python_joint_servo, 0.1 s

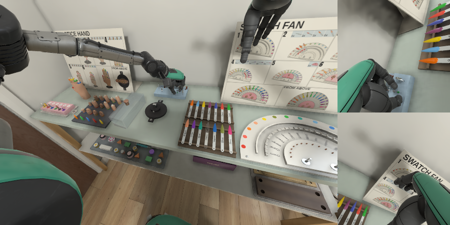R joints 111 17 -69 83 -120 97 -121, 602 4 257, 0 0 -100, 100 0 0, 96, tips 15 -12 123, 21 106 124, 4 106 125, -13 107 122, -28 104 102. L joints -42 135 34 95 104 -18 -1, 641 234 40, 18 9 -98, -79 61 -9, 6, tips 14 -32 124, 15 -62 126, 6 -44 74, -10 -40 66, -22 -39 59. Torso joints 162. Camera 181 37 404, 61 35 -71, 40 -91 -10
right.servo_j([1.933, 0.293, -1.203, 1.449, -2.089, 1.691, -2.110])
right.gripper.move(0.096)
right.move_thumb(0.015, -0.012, 0.123)
right.move_index(0.021, 0.106, 0.124)
right.move_middle(0.004, 0.106, 0.125)
right.move_ring(-0.013, 0.107, 0.122)
right.move_little(-0.028, 0.104, 0.102)
left.servo_j([-0.728, 2.348, 0.587, 1.651, 1.811, -0.317, -0.022])
left.gripper.move(0.006)
left.move_thumb(0.014, -0.032, 0.124)
left.move_index(0.015, -0.062, 0.126)
left.move_middle(0.006, -0.044, 0.074)
left.move_ring(-0.010, -0.040, 0.066)
left.move_little(-0.022, -0.039, 0.059)
torso.move(0.162)

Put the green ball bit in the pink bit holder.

left.servo_j([-0.727, 2.348, 0.587, 1.651, 1.810, -0.316, -0.021])
left.gripper.move(0.005)
left.move_thumb(0.015, -0.035, 0.124)
left.move_index(0.016, -0.059, 0.125)
left.move_middle(0.006, -0.044, 0.073)
left.move_ring(-0.010, -0.041, 0.065)
left.move_little(-0.021, -0.039, 0.059)
